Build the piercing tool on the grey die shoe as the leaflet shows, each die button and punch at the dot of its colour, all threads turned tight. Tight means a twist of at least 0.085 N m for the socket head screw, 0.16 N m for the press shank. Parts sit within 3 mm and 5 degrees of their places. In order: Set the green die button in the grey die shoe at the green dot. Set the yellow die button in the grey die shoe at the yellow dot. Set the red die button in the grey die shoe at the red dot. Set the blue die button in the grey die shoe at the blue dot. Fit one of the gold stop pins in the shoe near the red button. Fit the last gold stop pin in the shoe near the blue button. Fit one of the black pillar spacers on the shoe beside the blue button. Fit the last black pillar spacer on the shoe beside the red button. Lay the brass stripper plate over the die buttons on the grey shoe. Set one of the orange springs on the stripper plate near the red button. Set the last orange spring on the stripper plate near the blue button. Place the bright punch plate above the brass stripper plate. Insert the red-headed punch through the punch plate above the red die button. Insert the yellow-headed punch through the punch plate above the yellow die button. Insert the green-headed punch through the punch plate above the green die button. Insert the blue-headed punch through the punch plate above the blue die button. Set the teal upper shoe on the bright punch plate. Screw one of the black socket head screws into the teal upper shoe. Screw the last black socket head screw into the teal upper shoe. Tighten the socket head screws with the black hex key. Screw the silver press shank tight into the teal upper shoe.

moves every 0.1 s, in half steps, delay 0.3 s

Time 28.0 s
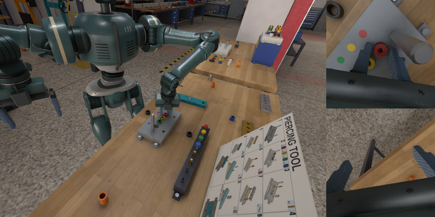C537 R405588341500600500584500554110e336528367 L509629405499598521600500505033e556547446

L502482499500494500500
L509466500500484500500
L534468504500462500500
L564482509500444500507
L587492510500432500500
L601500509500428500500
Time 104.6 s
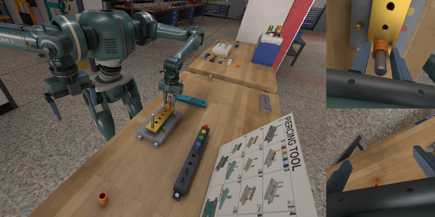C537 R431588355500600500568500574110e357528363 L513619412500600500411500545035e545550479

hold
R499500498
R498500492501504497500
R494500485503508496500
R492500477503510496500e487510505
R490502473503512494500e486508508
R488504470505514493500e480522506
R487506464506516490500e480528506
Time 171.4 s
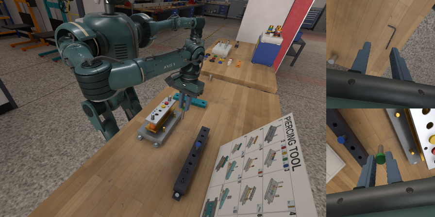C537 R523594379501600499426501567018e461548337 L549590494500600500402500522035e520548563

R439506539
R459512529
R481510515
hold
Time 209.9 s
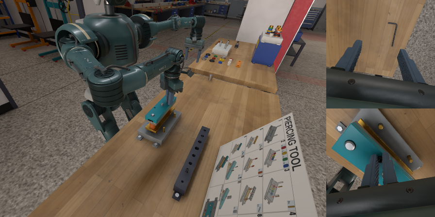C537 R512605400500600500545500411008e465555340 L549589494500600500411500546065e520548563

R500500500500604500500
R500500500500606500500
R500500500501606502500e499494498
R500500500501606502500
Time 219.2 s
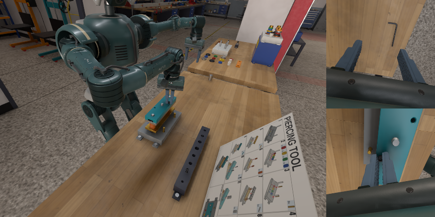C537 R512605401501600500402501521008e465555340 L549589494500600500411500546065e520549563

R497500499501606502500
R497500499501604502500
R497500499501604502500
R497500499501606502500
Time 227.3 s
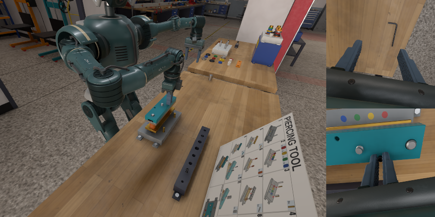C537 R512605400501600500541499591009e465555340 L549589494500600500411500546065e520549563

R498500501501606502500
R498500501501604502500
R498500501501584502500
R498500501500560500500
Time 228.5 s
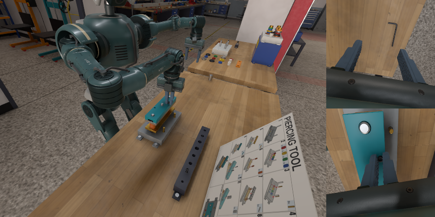C537 R512605400501600500595499470014e465556340 L549589494500600500411500546065e520549563

R502500499500454500500
R500500500500412500500e500496500
R500500500500390500500
R500500500500386500500
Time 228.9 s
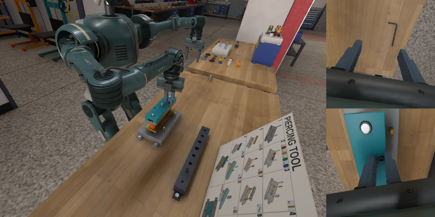C537 R512605400501600500596499472016e465556340 L549589494500600500411500546065e520549563

R500500500500388500500
R500500500499386498500e500494500
R500500500499388498500
R500500500500388500500
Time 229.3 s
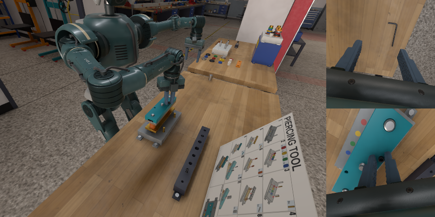C537 R512605400501600500590499544016e465556340 L549589494500600500411500546065e520548563

R500500500500386500500
R500500500500386500500
R500500500500388500500e499492498
R500500500500386500500
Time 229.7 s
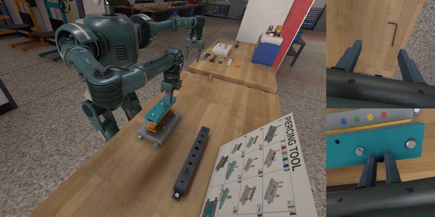C537 R512605400501600500527500596016e465555340 L549589494500600500411500546065e520548563

R500500500499388498500
R500500500499388498500
R500500500499388498500
R500500500500386500500e500496500
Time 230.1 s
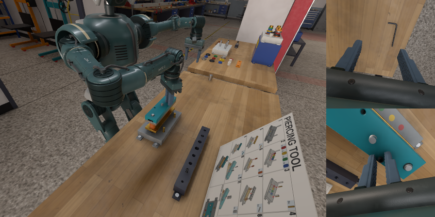C537 R512605400501600500445500584016e465555340 L548589494500600500411500546065e520549563

R500500500498388501500
R500500500499388498500
R500500500499386498500
R500500500500386500500
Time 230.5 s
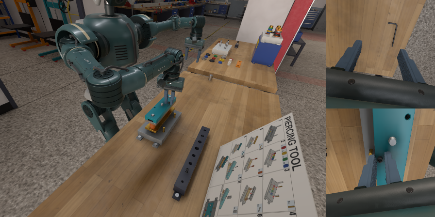C537 R512605400501600500401501515016e464555340 L549589494500600500411500546065e520548563

R501500502500388500500e504494503
R500500500500388500500
R500500500499388498500
R502500499499386498500
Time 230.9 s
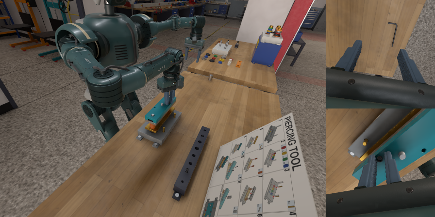C537 R512605400501600500423501436016e465555340 L549589494500600500411500546065e520548563

R500500500500386500500e500494500
R500500500500390500500
R500500500500410500500
R500500500500436500484
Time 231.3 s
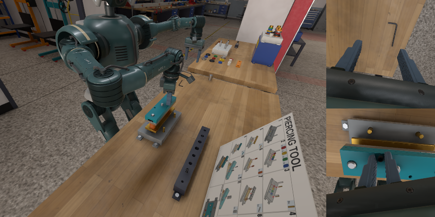C537 R512605400501600500496500400016e465555340 L549589494500600500411500546065e520549563

R500500500500464500500
R500500500
hold
hold
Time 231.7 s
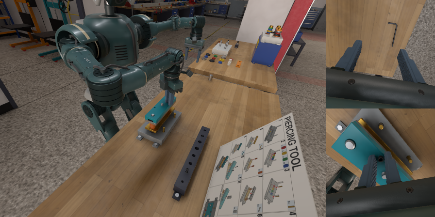C537 R512605400501600500559500420013e465554340 L549589494500600500411500546065e520549563

hold
R500500500500544500500
R500500500500588500500
R500500500500604500500e500498500
R500500500500604500500
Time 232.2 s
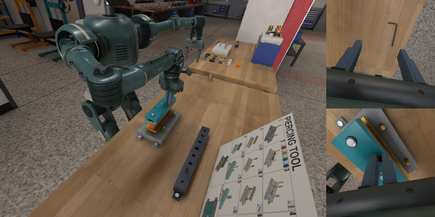C537 R512605400501600500563499423008e465554340 L549589494500600500411500546065e520549563

R500500500500606500500
R500500500501604502500e499496498
R500500500501604502500
R500500500500606500500
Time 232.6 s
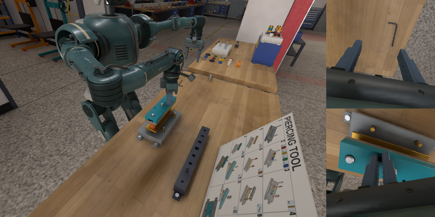C537 R512605400501600500498500400008e465554340 L549589494500600500411500546065e520548563

R499500498500606500500
R499500498500604500500
R499500498500606500500
R499500498501604502500e500496500
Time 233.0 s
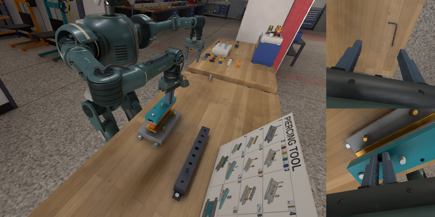C537 R512605400501600500427500431008e465554340 L549589494500600500411500546065e520548563

R499500498501606502500
R499500498500606500500
R497500499500606500500
R497500499501606502500e500496500
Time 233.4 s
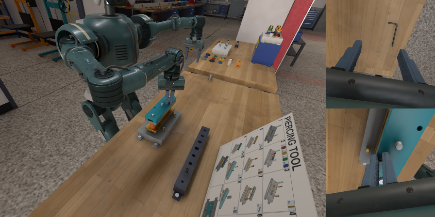C537 R512605401501600500400501501008e465555340 L549589494500600500411500546065e520548563

R497500499501604502500
R497500499501604502500
R497500499501606502500
R497500499501606502500
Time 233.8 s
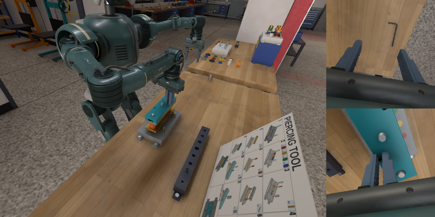C537 R512605400501600500431501572008e465555340 L549589494500600500411500546065e520549563

R497500499501604502500
R497500499501606502500e500496500
R498500501501604502500
R498500501501606502500
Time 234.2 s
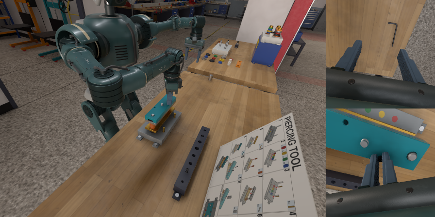C537 R512605400501600500502500600008e465555340 L549589494500600500411500546065e520549563

R498500501501606502500
R498500501500606500500e500500500
R498500501502604499500
R498500501502600499500
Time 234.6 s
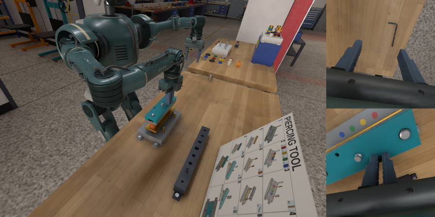C537 R512605400501600500572500569008e465555340 L549589494500600500411500546065e520549563

R498500501501584502500e500500500
R498500501501560502500
R498500501500534500500
hold
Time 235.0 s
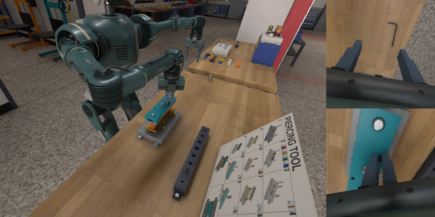C537 R512605400501600500600499499008e465556340 L549589494500600500411500546065e520548563

hold
hold
R498500501500498500510
R498500501500498500508
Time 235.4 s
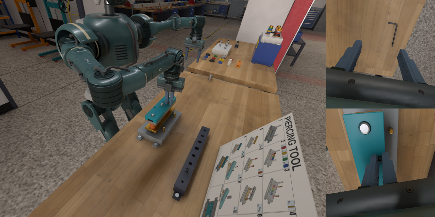C537 R512605400501600500595499470008e465555340 L549589494500600500411500546065e520548563

hold
hold
R502500499500474500500
R502498499500430500500
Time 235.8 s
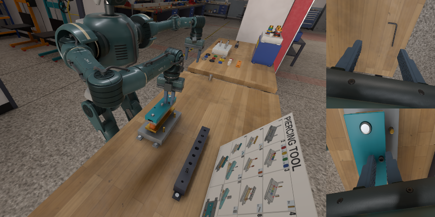C537 R512605400501600500596499470017e465555340 L549589494500600500411500546065e520548563

R500498500500398500500e499494498
R500500500500388500500
R500500500500388500500
R500500500500388500500
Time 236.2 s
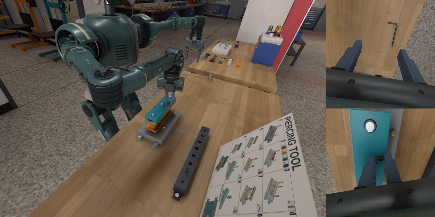C537 R512605400501600500600499494016e465556340 L549589494500600500411500546065e520548563

R500500500500386500500e500498500
R500500500500386500500
R500500500500388500500
R500500500500386500500
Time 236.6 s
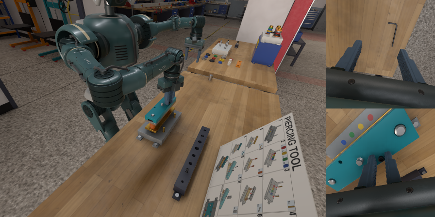C537 R512605400500600500572500570016e465555340 L549589494500600500411500546065e520549563

R500500500499386498500e499492498
R500500500499386498500
R500498500500388500500
R500498500500386500500
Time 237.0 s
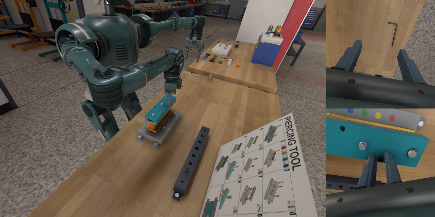C537 R512605400500600500495500600016e465555340 L549589494500600500411500546065e520548563

R500500500500386500500
R500500500500386500500e500496500
R500500500499388498500
R500500500499388498500
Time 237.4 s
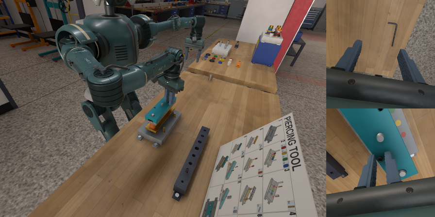C537 R512605400501600500422501562016e465555340 L549589494500600500411500546065e520549563

R500500500500386500500
R502500499500386500500e500498500
R500500500499388498500
R500500500499388498500
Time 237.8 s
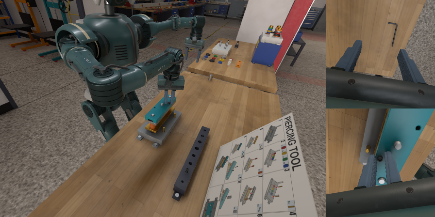C537 R512605400501600500401501483016e465555340 L549589494500600500411500546065e520548563

R500500500500388500500
R500500500500388500500e500496500
R500500500499388498500
R500500500499386498500
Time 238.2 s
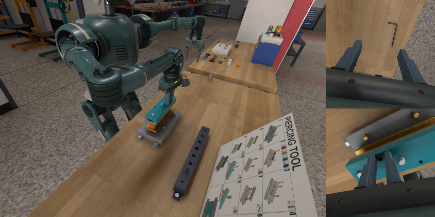C537 R512605400501600500448501414016e465555340 L549589494500600500411500546065e520548563

R500500500500400500500
R500500500500420500500
R500500500500450500484
R500500500500478500500e499490498
